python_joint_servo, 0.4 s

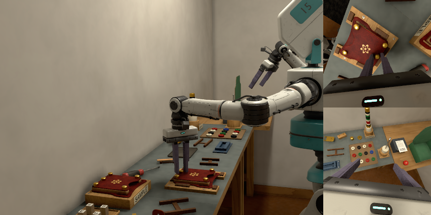R joints 76 64 -34 122 -103 111 49, 462 -330 1132, 57 -3 -82, -6 -100 0, 128. L joints 54 82 -53 88 -95 91 153, 406 541 886, 0 0 -100, 53 85 0, 27. Torso joints 340. Base. Camera -331 1575 1338, 61 -77 -16, -79 -62 -4
right.servo_j([1.333, 1.113, -0.587, 2.132, -1.789, 1.929, 0.851])
right.gripper.move(0.128)
left.servo_j([0.943, 1.432, -0.925, 1.544, -1.654, 1.590, 2.666])
left.gripper.move(0.027)
torso.move(0.340)
base.move(0.000, 0.000, 0.000)

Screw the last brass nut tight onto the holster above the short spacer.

left.servo_j([1.020, 1.437, -1.015, 1.540, -1.641, 1.577, 1.905])
left.gripper.move(0.007)
